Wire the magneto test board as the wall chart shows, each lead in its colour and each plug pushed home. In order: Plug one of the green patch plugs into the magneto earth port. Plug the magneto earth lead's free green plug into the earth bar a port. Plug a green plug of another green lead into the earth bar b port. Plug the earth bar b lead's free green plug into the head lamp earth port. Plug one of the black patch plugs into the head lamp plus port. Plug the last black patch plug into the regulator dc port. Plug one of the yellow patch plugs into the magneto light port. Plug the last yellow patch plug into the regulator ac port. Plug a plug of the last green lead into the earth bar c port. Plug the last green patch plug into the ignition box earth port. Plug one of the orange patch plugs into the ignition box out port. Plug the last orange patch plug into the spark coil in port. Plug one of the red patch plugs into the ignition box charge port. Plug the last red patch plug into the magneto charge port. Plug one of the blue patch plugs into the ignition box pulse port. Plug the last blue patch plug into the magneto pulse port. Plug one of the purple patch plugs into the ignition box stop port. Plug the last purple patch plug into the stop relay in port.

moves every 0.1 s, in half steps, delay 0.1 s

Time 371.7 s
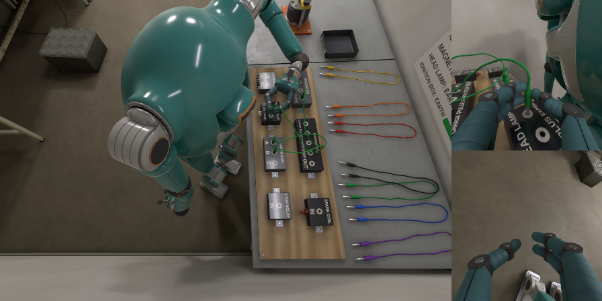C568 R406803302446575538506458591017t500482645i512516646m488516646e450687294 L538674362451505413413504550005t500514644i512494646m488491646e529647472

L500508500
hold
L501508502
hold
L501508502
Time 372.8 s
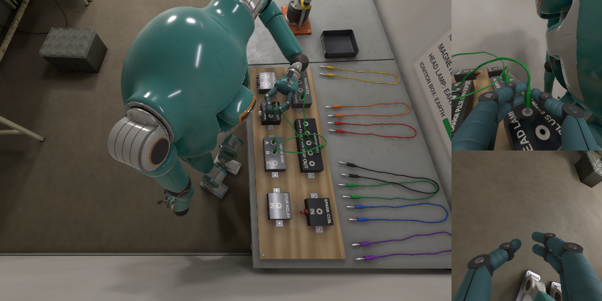C568 R406803302446575538506458591017t500482645i512516646m488516646e450687294 L538675362451505413413504550005t500514644i512494646m488491646e528647472

Lt500492497i500501498m500503498
Lt500501501i500493501m500495501
Lt500502501i500492501m500494501
Lt500502501i500493500
L500500500502500499500i500496500e508490503
L496492502509500495500i500499500m500499500
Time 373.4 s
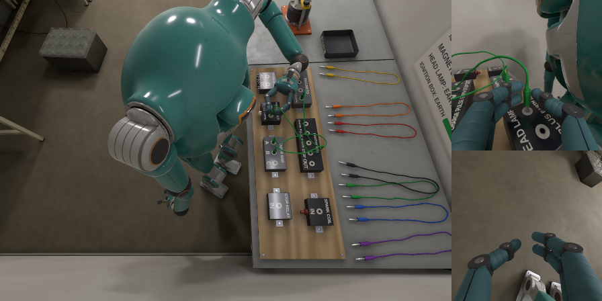C568 R406803302446575538506458591017t500482645i512516646m488516646e450687294 L538676362451506413413504549014t500516645i512485646m488485647e529646472

L495486503514500493500t500496500i500504500m500505499
Lt500495500m500506500
L500500500504500498500t500495500i500505500
L500504500t500500499i500505501m500500499
Lt500500499i500505500m500500499
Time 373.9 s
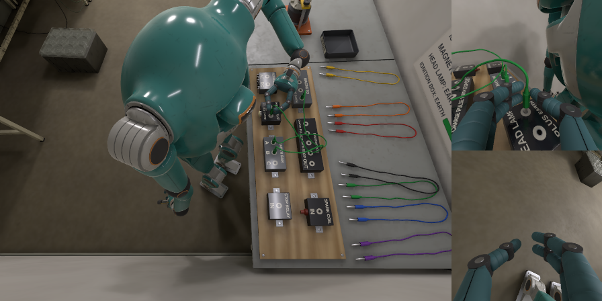C568 R406803302446575538506458591017t500482645i512516646m488516646e450687294 L537674363451514414413504550009t500513646i512488646m488487648e531641474

Li500506500
L500502500t500486494i500509495m500513495
L500504500t500473486i500519489m500523490
L500508500t500465477i500526483m500530484
L501514502i500526485
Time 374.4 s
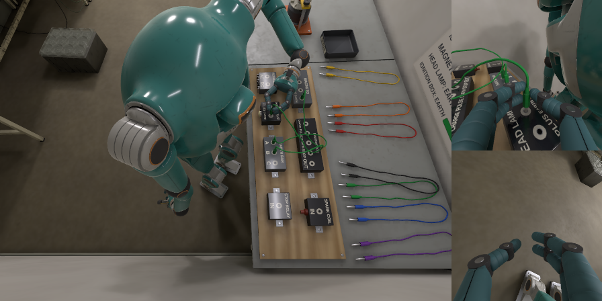C568 R406803302446575538506458591017t500482645i512516646m488516646e450687294 L537675362451514414413504550004t500511645i512492646m488488646e531642474

L501518502m500529485
L501522502t500468479
L501526502
L502528504
L503530505
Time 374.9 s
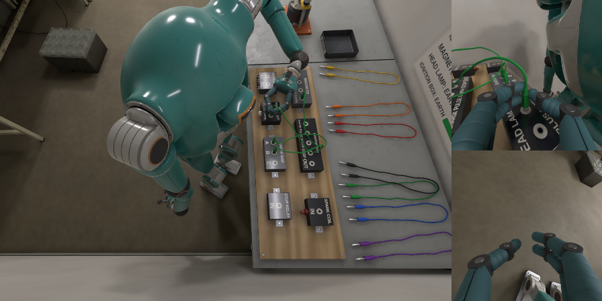C568 R406803302446575538506458591017t500482645i512516646m488516646e449686294 L537677362451513414414504550002t500509643i512492646m488487647e531644473

L506528508
L508528512
L511528512
hold
hold
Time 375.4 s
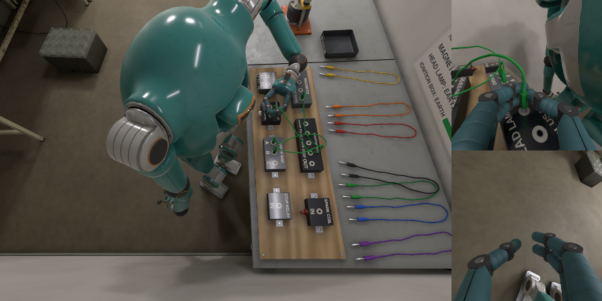C568 R406803302446575538506458591017t500482645i512516646m488516646e449687294 L535678361450512414414505551000t500504642i512495645m488491646e530645472

hold
L516508519t500480488i500517491m500519490
L516500519t500493496i500506497m500507497
L515500517503498501500t500501500i500499500m500499500
Lt500502500i500498500m500498500
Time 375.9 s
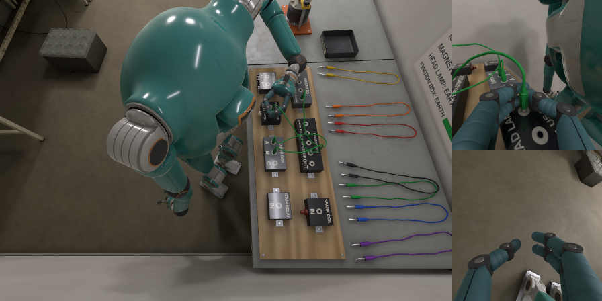C568 R406803302446575538506458591017t500482645i512516646m488516646e450687294 L535678360450513414414504551000t500504642i512496645m488492646e531645473

L514502515t500502499i500498499m500498499
Lt500500498i500499499m500498499
L507500510i500501498m500500498
L507500510t500498499i500505498m500506497
Lt500484493i500517493m500517493
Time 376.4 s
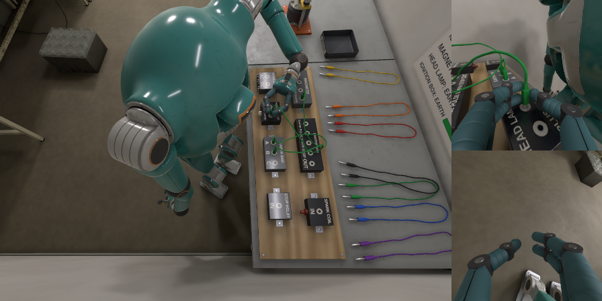C568 R406803302446575538506458591017t500482645i512516646m488516646e450687294 L537678362451514414413504550008t500512644i512487647m488486647e531644473

L503502505t500472484i500527486m500526488
L503504505t500468480i500530484m500528486
L503506505t500469479i500529484
hold
hold
Lt500470480
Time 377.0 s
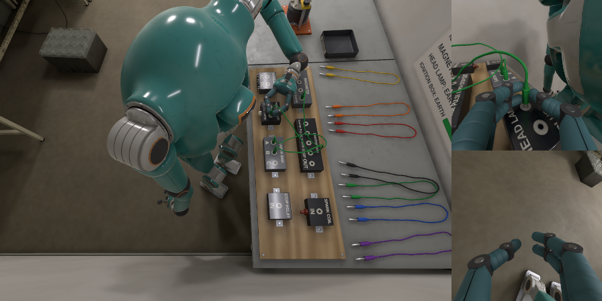C568 R406803302446575538506458591017t500482645i512516646m488516646e450687294 L537678362451513414413504550005t500510643i512489647m488488646e530644473

L504508507
L504510507
L504512507
L504514507
L503516505
L504516507m500528485
L505518509
